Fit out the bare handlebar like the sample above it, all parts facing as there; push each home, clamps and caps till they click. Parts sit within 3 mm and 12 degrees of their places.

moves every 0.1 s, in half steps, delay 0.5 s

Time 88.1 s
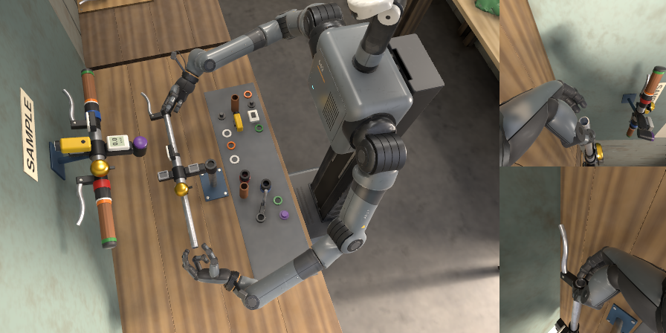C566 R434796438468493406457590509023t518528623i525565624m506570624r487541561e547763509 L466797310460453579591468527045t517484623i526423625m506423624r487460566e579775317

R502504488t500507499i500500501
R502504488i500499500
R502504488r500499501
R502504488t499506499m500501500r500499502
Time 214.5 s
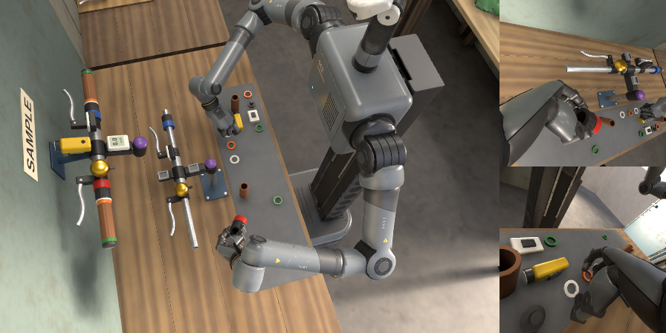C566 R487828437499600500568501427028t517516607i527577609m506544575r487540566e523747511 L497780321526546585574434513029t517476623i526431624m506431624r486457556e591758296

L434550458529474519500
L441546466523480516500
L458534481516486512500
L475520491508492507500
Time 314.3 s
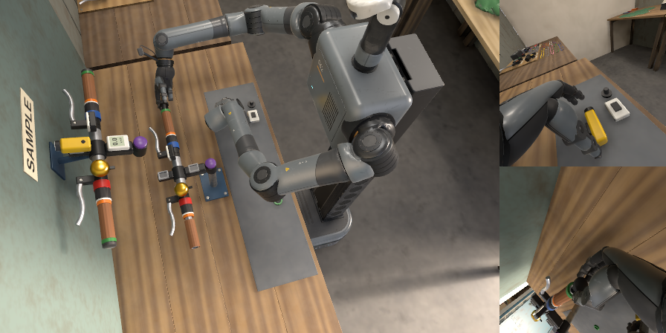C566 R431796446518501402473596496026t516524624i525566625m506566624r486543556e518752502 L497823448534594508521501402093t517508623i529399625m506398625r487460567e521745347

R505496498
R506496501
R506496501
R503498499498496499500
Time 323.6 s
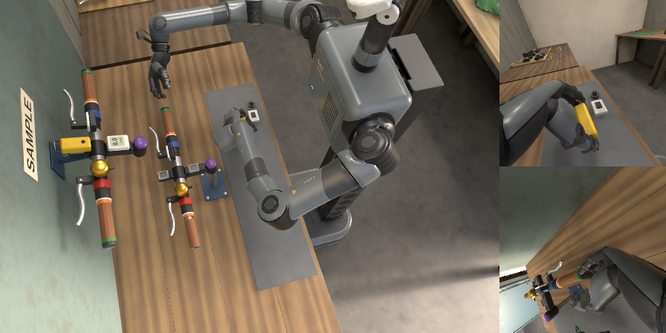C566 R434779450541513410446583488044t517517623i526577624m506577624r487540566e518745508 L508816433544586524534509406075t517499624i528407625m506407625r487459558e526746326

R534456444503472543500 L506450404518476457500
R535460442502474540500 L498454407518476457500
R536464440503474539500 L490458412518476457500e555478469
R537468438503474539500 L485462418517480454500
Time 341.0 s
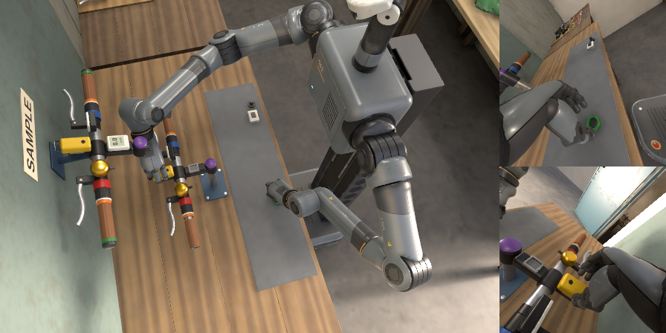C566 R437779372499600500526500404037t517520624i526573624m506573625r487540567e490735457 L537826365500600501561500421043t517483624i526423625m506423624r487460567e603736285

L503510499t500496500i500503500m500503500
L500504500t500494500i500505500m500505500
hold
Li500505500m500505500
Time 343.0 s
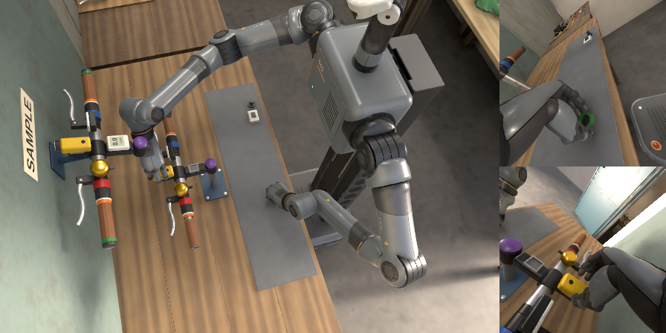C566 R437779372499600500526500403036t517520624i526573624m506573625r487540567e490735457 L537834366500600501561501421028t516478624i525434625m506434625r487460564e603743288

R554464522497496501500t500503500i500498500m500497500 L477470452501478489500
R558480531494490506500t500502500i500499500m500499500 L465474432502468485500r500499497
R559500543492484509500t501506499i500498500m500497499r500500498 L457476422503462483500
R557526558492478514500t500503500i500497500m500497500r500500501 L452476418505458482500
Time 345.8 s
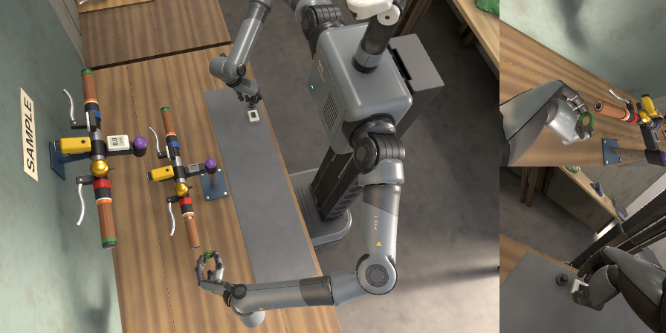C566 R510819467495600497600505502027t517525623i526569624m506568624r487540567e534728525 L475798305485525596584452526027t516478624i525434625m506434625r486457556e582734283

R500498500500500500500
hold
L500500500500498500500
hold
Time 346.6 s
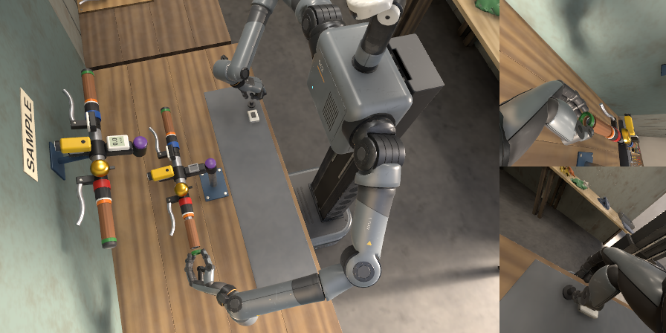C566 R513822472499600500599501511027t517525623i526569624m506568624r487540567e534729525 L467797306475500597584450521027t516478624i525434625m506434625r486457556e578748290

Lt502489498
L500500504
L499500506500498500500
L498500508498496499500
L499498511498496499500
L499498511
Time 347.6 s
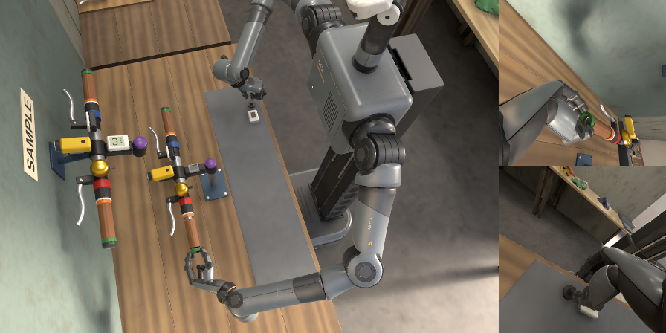C566 R513822472499600500599501511027t517525623i526569624m506568624r487540567e534729525 L467797308473500596583450524027t517478624i525434625m506434625r486457556e579748289

L500500509
hold
hold
hold
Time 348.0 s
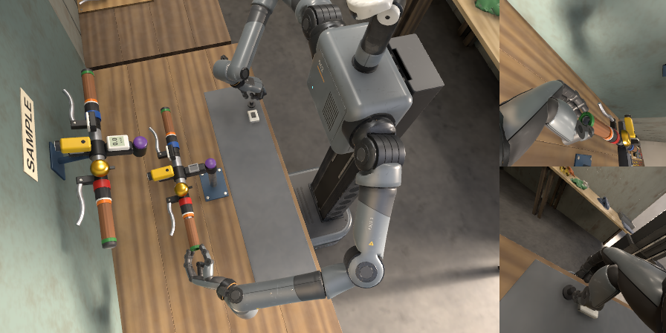C566 R513822472499600500599501511027t517525623i526569624m506568624r487540567e534729525 L466797310472500596583450524027t517478624i525434625m506434625r486457556e580748289

R500506500 Lt500494499i500503499m500503499
R500516500 Lt500499500i500501500m500501500
R501526498 Lt500501500i500499500m500499500
R501532498 L499500502t500502500i500498500m500498500
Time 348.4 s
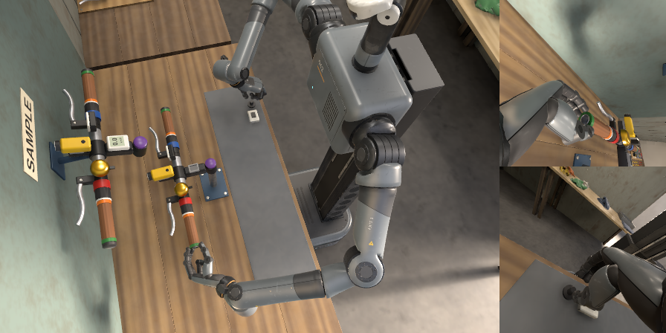C566 R513822472499600500599501511027t517525623i526569624m506568624r487540567e534729525 L466797311472501596583450524027t517478624i525434625m506434625r486457556e580748289

R500532500 Lt500502500i500498500m500498500
R500530500 Lt500503500i500497500m500497500
R501520498499500502500 Lt500507500i501490500m500491500r500502504
R500510500t500503500i500498500m500498500 Lt500504499i501492499r500503506
R500504500t500505500i500496500m500495500 Lt500501499m500494499r500502507
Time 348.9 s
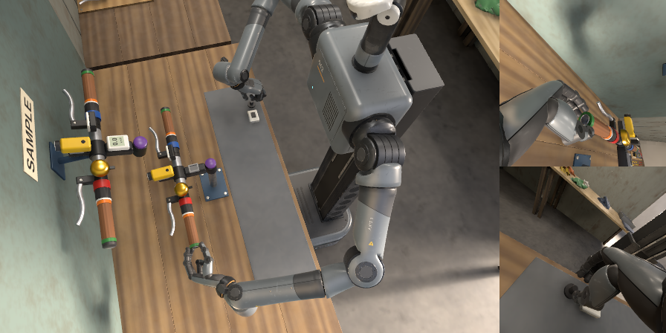C566 R513825472500600500599500511027t517525623i526569624m506568624r487540567e534731525 L466797311472500596583450524029t517479624i525433625m506434625r486457556e580748289

Lr500501506
Rt500504500i500496500m500495500 Lr500500505
Rt500504500i500496500m500495500
Ri500496500m500495500
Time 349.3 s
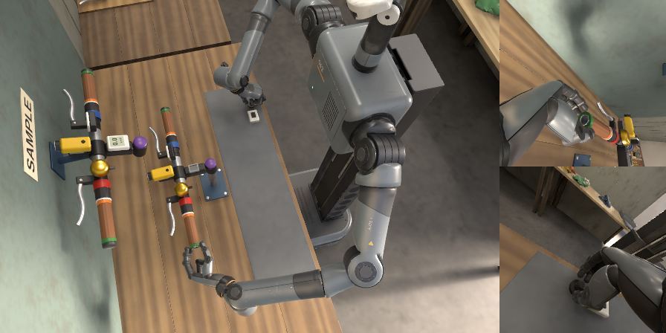C566 R513831472499600500599501511027t517525623i526569624m506568624r487540567e534736523 L466797311472500596583450524037t517483624i526429625m506429625r486457557e579748289

Rt500504500i500496500m500495500
Rt500504500i500496500m500495500
Rt500499500i500495500m500500499
Rt500505499i500498500m500498499
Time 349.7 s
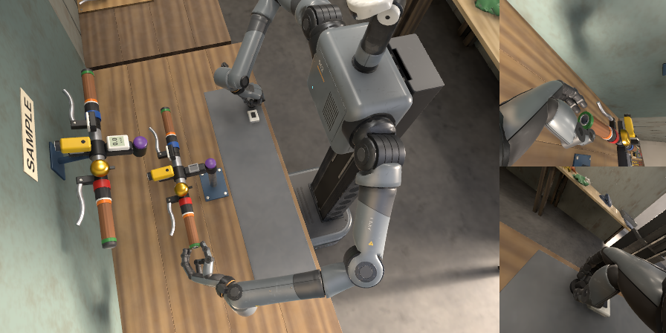C566 R513832472499600500599501511018t517530623i525565624m506563624r487540567e534736523 L466797311472500596583450524044t517484623i526423624m506423624r487460565e579748289

Rt501515495i500494498m500493497r500500497
Rt502520493i499493497m500491497
Rm500492496r500500497
R502496501t502518494i499491497m500491496r500500497 L503500495
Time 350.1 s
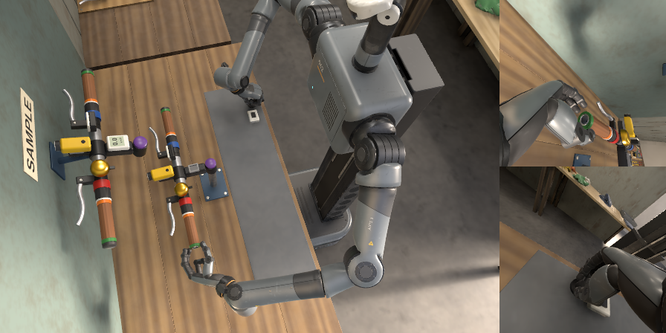C566 R513832472499600500599501511010t517533624i525561625m506558625r487540567e534736523 L466797311472500596583450524044t517484623i526423624m506423624r487460567e579748289

R500490500r500500497 L507500488
R498476499498500499500r500500497 L516500479505500498500
R494462499494500499500r500500497 L531500474510502494500m500499500e517506503
R485448489484498500500 L550500480519506488500e529506502
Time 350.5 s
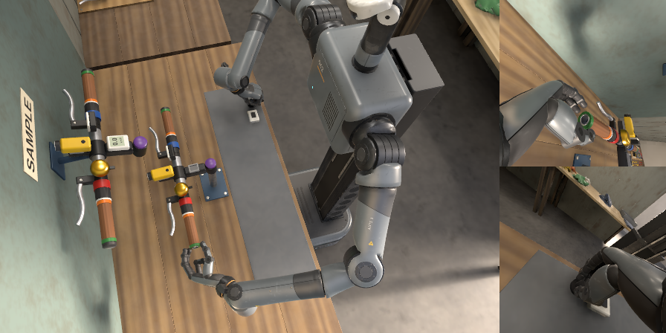C566 R513832472499600500599501511007t517534623i525559625m506557624r487540565e534736523 L466797311472500596583450524044t517484623i526423624m506423624r487460567e579748289

R476436477473496499500r500501497 L567500495524510482500e536508502
R470432460464496498500t502518493i499490496 L574498519526518478500
R468434443458496501500t503521492i499488495m500489495r500501498 L573496546525524475500e532500500
R471440426456496505500t503523491i499487495m500488494r500501499 L559496570524524474500e529504502
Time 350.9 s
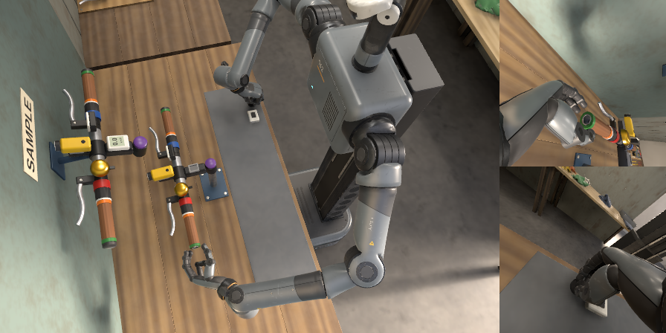C566 R513829472499600499599501511007t517535623i525560625m506557624r487540562e534734524 L467797309472499596583449523044t517484623i526423624m506423624r487460567e580748289

R475448414457498508500t503524490r500501499 L547496587519526474500
R479456408459498511500m500488494r500501499 L534498598516528477500
R484460403461498512500r500501499e491516492 L524500603512530479500
R486464400462498515500 L510500607508532482500
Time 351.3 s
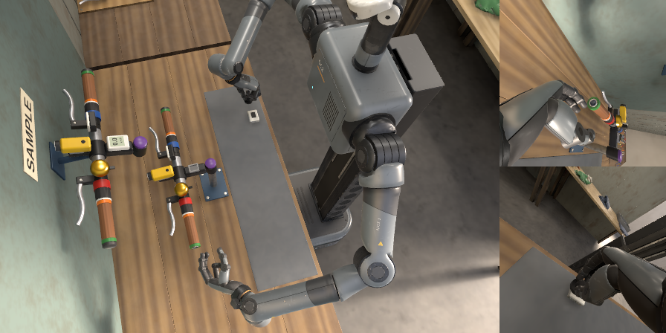C566 R509816466500598481599503513007t517535623i525560625m506557624r487541558e534725526 L481796308479486597577436508044t517484623i526423624m506423624r487460567e588749289

R488468396463498516500 L501500607505532487500
R490470393465498517500 L495502598502530492500
R492474389465498517500 L491502585500528496500
R494480389468500516500 L490502559500520500500
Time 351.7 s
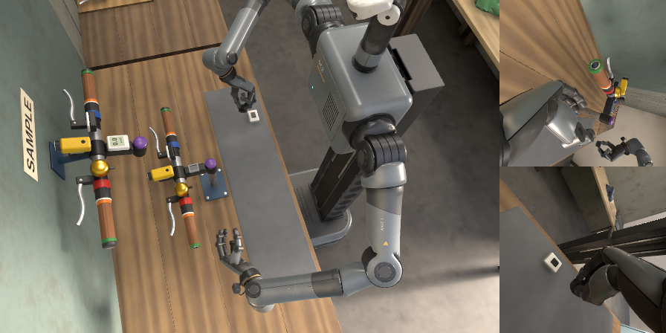C566 R503803446495587451598513513006t517536623i525559624m506557624r487542557e533724526 L493795326494474596562423483044t517484623i526423624m506422624r487460567e592749290

R494486386470500517500 L493502533500512500500
R495490384470500517500e477562452 L498500515
R495496384472502516500
R496500394476504514500
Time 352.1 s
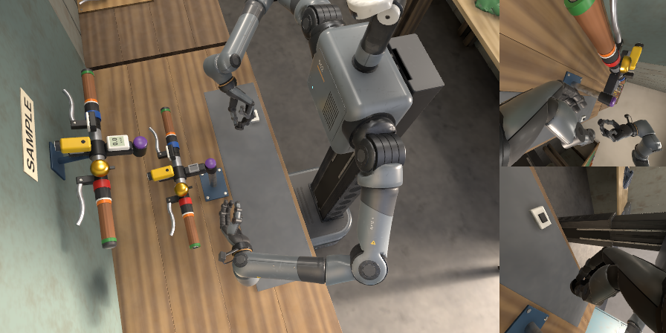C566 R500795422488569429596527510006t517536623i525559624m506557624r486543556e530732522 L495795349514469594547419466044t517484623i526423624m506422624r487460567e583753292

R497502408479504513500
R497504436485502510500 L499500502
R498506462493502505500 L499500502
R499504481496502502500
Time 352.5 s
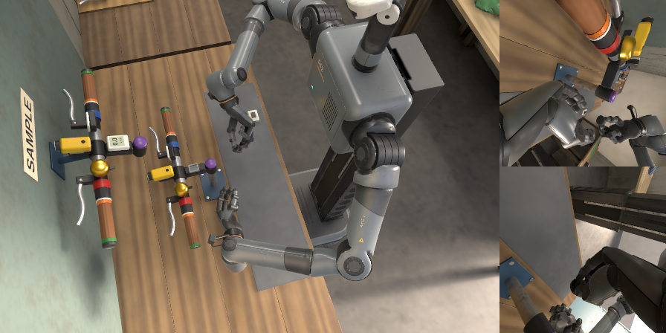C566 R498791397481548414591540502006t517536623i525559624m506557624r486543556e526747513 L493795359524468592543418461044t517484623i526423624m506422624r487460567e576755295

hold
hold
hold
hold
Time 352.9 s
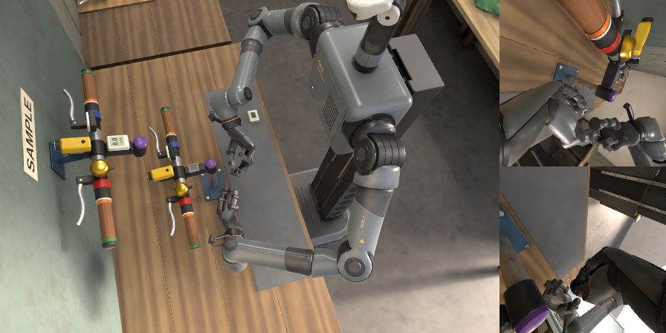C566 R497790376476532408587548494006t517536623i525559624m506557624r486543556e522757502 L493795358523469592543418461044t517484623i526423624m506422624r487460567e577755294

hold
hold
L501498503499504502500
L503498506
R500500500 L504496514499504502500e495494497
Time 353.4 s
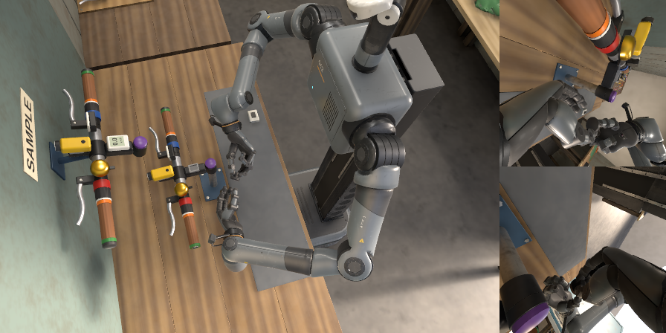C566 R497791374475530408587549492006t517536623i525559624m506557624r486543556e522758500 L493795359523469592543418461044t517484623i526423624m506422624r487460567e577755295

L507492520499506502500
L507490525499506502500
L509492528499504502500
L508492526
L506494517
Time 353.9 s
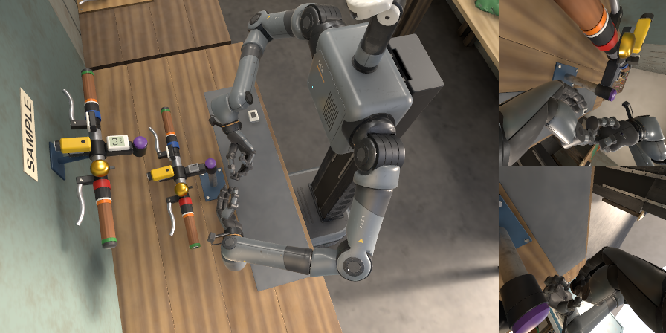C566 R497791374475530408587549492006t517536623i525559624m506557624r486543556e522758500 L494795360525469592543419461044t517484623i526423624m506422624r487460567e576755295

L503496511
L502498505
hold
hold
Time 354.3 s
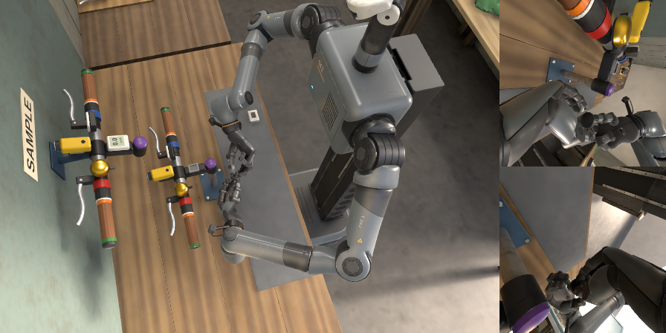C566 R497791374475530408587549492006t517536623i525559624m506557624r486543556e522758500 L496793365529470591542419460044t517484623i526423624m506422624r487460567e575755294

Lt500497500i500502500m500502500
Lt500495500i500505500m500505500
Rt504523491i499486495
Li500504500m500505500
Lt500497500i500504500m500505500
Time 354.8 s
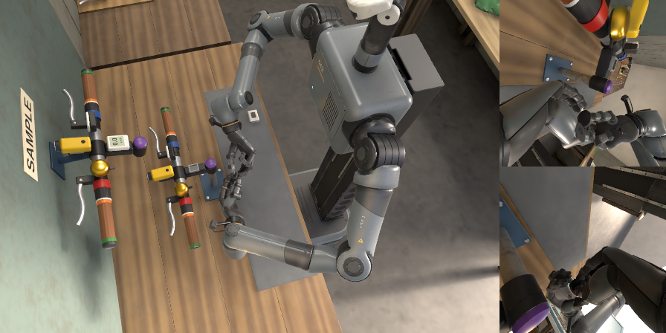C566 R497791374475530408587549492006t517536623i525559624m506557624r486543556e522758500 L496792367529470591542419460044t517484623i526423624m506423624r487460567e576755294

Li500504500
Rt503521492i499487495m500489495 Lt500497500i500504500m500505500
Rt502516494i499490496m500492496 Lt500497500i500504500m500505500
Lt500497500i500499500m500500501
Lt500501500i500501500m500501500
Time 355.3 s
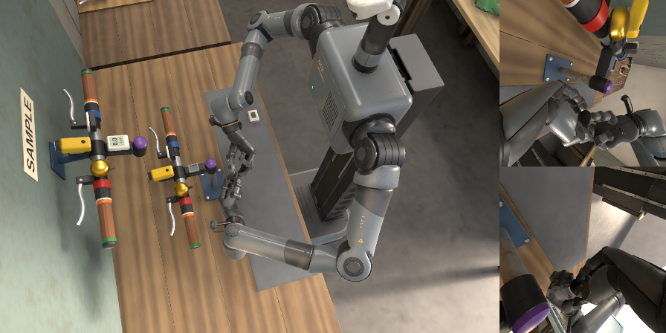C566 R497791374475530408587549492006t517536623i525559625m506557624r486543556e522758500 L496792367529470591542419460034t517479623i526428624m506428624r487460567e576755294

Lt500496499i500503499m500503498r500500499
Lt501491498i499506498m500506497r500500497
Lt501488498i499507499m500507498
Lm500506498r500500497
Lr500500497
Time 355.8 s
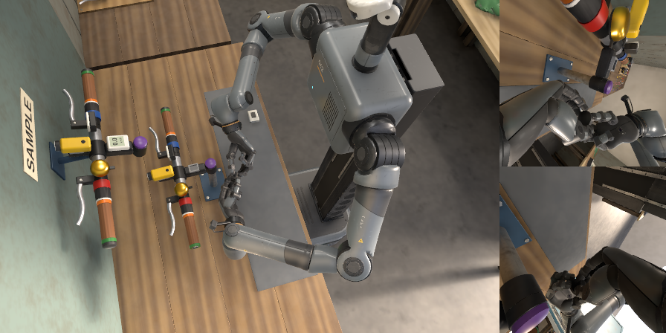C566 R497790374475530408587549492007t517535623i525559624m506557624r486543556e522758500 L496792367529470591543419460028t517477623i525431625m506432625r487460567e576755294

hold
Lr500500497
Rt501513496i499492497m500494497 Lr500500497
Rt500504499i500497499m500498499
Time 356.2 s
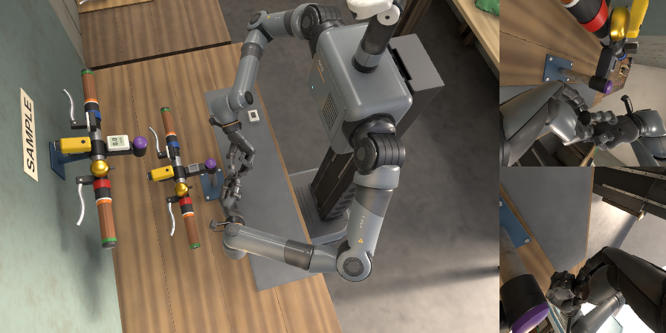C566 R497791374475530408587549492007t517535623i525559624m506557624r486543556e522758500 L496792367529470591543419460026t517475623i525432624m506433624r487459564e576755294

Rt500499500i500501500m500501500 Lr500499497
Rt500499500i500501500m500501500
Rt500498500i500502500m500502500
Rt500498500i500502500m500502500 Lr500499499
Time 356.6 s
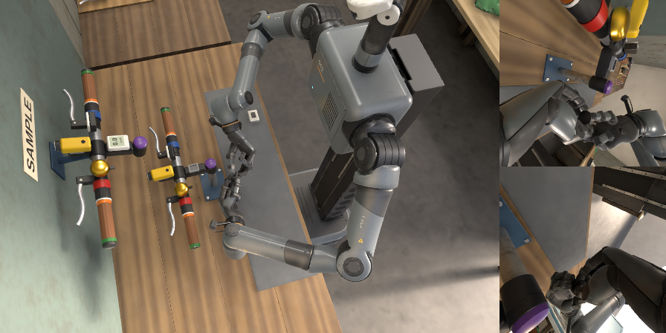C566 R497791374475530408587549492007t517535623i525559624m506557624r486543556e522758500 L496792367529470591543419460026t517475623i525432625m506433624r487459561e576755294

Rt500494500i501506500m500507500r500499502
Rt500491500i501509500m500513500r500499505
Ri501507500r500497507
Rm500506500r500498507
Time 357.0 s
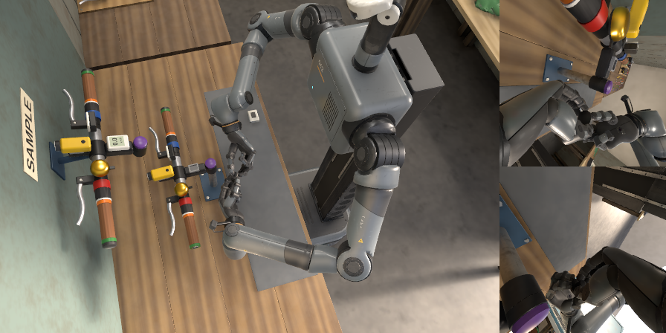C566 R497791374475530408587549492010t517533623i525561625m506559625r486543556e522758500 L496792367529470591543419460026t517475623i525432625m506433624r487459558e576755294

Rr500499505
Rm500499500r500500503
Rm500499500r500500502
hold
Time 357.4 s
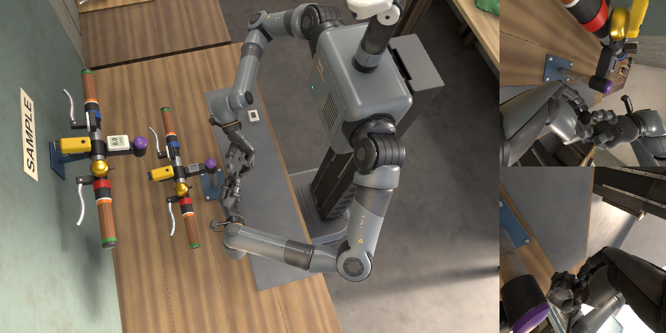C566 R497791374475530408587549492021t517528623i525567625m506565625r487542558e522758500 L496792367529470591543419460026t517475623i525432625m506433624r486458557e576755294

hold
R502498505 L500502488498500499500
R505496512 L500506472496498500500
R505500524503502499500 L498512451491494500500
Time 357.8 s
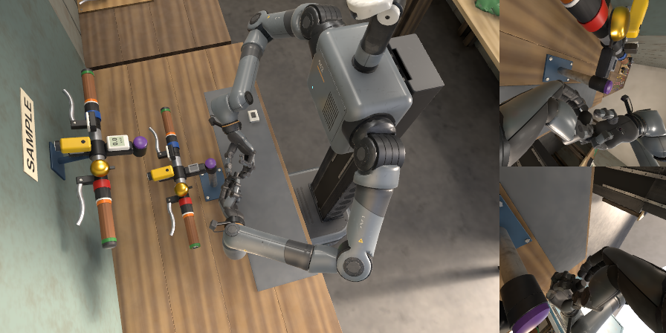C566 R497791374475530408587549492031t517523623i526570625m506571625r487540566e522758500 L496792367529470591542419460026t517475623i525432625m506433624r486458557e576755294

R505506535505506496500t500497500i500503500m500503500 L497518429488492500500
R505518544508514491500t500491500i501509500m500508500 L494518409488490498500
R499532550513522485500t500486500i501514500m500514500 L488518396485488494500
R496542551517530478500t500485500i501514500m500514500 L481516395484488491500
R494548552520536472500i501510500m500510500 L476512397486486492500e486474488
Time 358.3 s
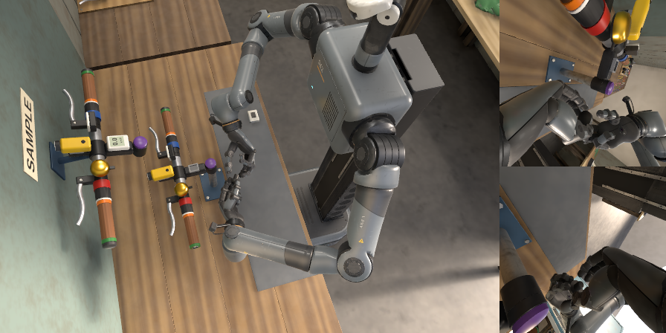C566 R497790375475530408587549492031t517523623i526570625m506571625r487540566e523758501 L496793364529472592543418461026t517475623i525432625m506433624r486458557e577754293

R494546552521536471500 L471506401487484490500
R496540551520536470500 L467502405488484489500
R500534553518536469500 L465496409489482487500
R503530552518536469500 L460492413489478487500
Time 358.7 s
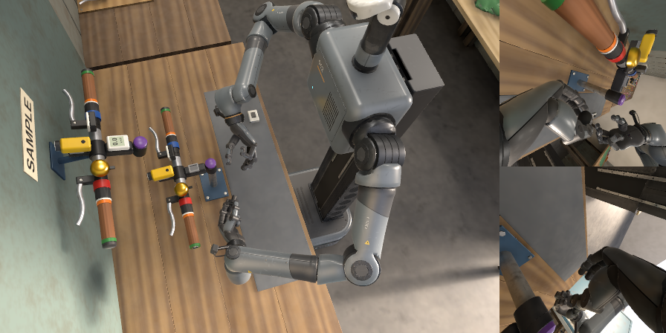C566 R498794385468538413589544486046t517516623i526578625m506578625r487540566e528755508 L494798345521481596543414473026t517475623i525432625m506433624r486458557e579749290

R504528553518534469500 L455490421488474489500
R508528555516534468500 L450488435490472490500t500489497i500506498m500505499r500499500
R509528561517536466500 L450488455493474489500
R513526562519536467500 L453492478496478491500
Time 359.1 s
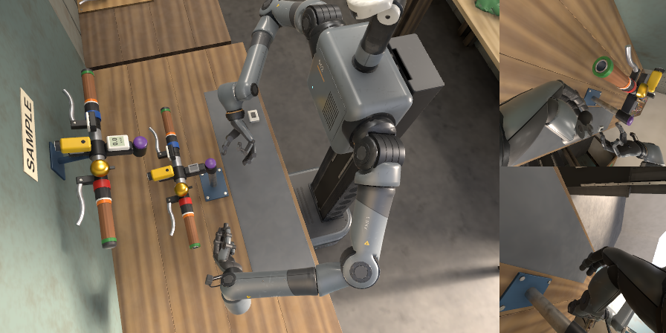C566 R496805397457558431590527467066t517506623i527588625m506588625r487540566e534753513 L488800323508489599538409487026t517475623i525432625m506433624r486458557e575745288

R516526569518536469500 L464496495498484495500
R519526575516536468500 L478498506501490498500
R526524579516538468500 L489498507501494498500
R529522583518538469500
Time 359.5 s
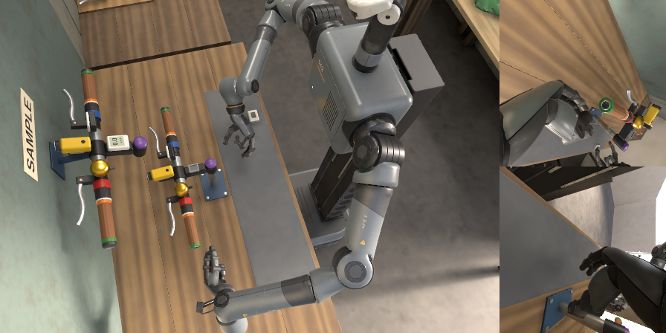C566 R497812410458577452583511446066t517506623i527588625m506588625r487540566e539750518 L477798305489497599531405501026t517475623i525432625m506433624r486458557e570741288

R532518585515538469500
R535516584514538471500 L500500500
R537512576515536474500
R535508564513530477500
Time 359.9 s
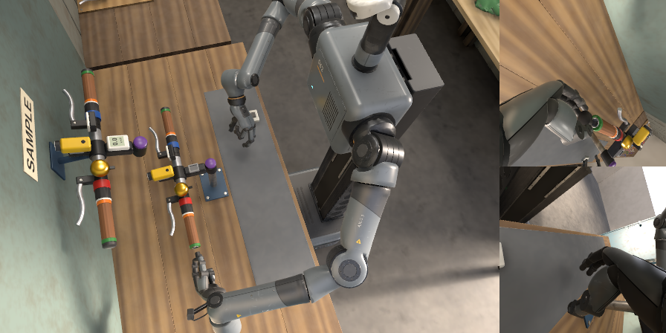C566 R501819426469591473566501425066t517506623i527588625m506588625r487540566e544743523 L469797303477499597526403505026t516475623i525432624m506433625r486457557e567741288

R525504544509522484500e516468509
R516502525505512491500
R507502511502506497500
R502500504
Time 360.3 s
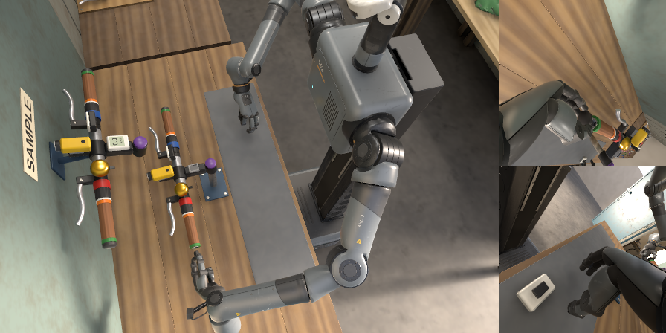C566 R509823445486599491541498409066t517506623i527588625m506588625r487540566e551732529 L468797303476499597525403506026t516475623i525432624m506433625r486457557e567741288

R501500503
hold
hold
hold
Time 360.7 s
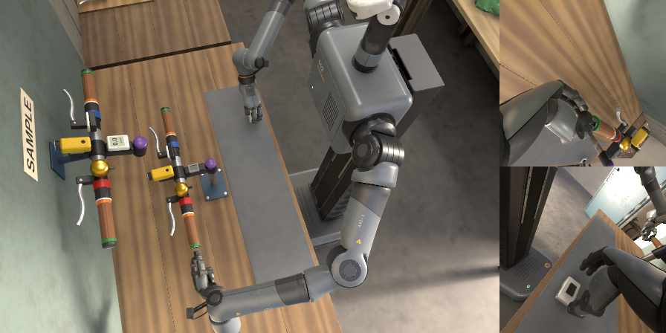C566 R515824456498600500524500403066t517506623i527588625m506588625r487540566e554723532 L468797303476499597525403506026t516475623i525432624m506433625r486457557e567741288

L499498502496506500500t502489498
L497496505492512498500
L493496508488512498500
L494496510484510496500
L497496510489506496500
